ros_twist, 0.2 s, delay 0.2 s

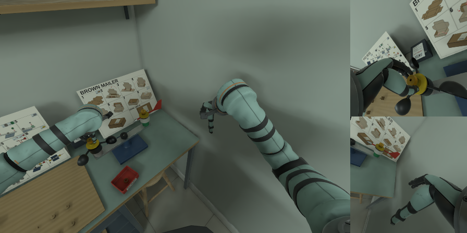R 452 -215 302, 0 0 -100, 100 -2 -1, 81, tips 13 -10 103, 18 89 104, 3 90 105. L 544 263 188, 0 0 -100, -52 -86 0, 29, tips 13 -19 104, 20 -60 105, 5 -60 105. Base. Camera 101 -17 684, 71 -15 -68, -20 -98 1

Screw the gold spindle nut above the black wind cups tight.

right_twist: {linear: {x: 0.000, y: 0.000, z: 0.000}, angular: {x: 0.00, y: 0.00, z: 0.00}}
right_gripper: {position: 0.081}
right_thumb: {thumb_x: 0.000, thumb_y: 0.000, thumb_z: 0.000}
right_index: {index_x: 0.000, index_y: 0.000, index_z: 0.000}
right_middle: {middle_x: 0.000, middle_y: 0.000, middle_z: 0.000}
left_twist: {linear: {x: 0.001, y: 0.000, z: -0.002}, angular: {x: 0.01, y: 0.01, z: -0.11}}
left_gripper: {position: 0.006}
left_thumb: {thumb_x: 0.001, thumb_y: 0.002, thumb_z: 0.000}
left_index: {index_x: 0.000, index_y: 0.015, index_z: 0.000}
left_middle: {middle_x: 0.000, middle_y: 0.000, middle_z: -0.002}
cmd_vel: {linear: {x: 0.000, y: 0.000}, angular: {z: 0.00}}
